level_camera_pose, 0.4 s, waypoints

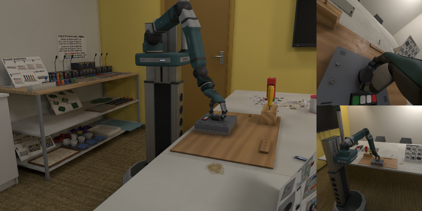R 284 349 1258, -3 100 -3, 56 -1 -83, 47, tips 14 16 124, 23 78 125, 5 78 125. Base. Camera 416, 0 22 97, 100 1 0
R571587565497600497556499417047t500500500i500500500m500500500 B500500500

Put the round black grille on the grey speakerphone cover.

R571587565497600497556500417045t500499500i500501500m500501500
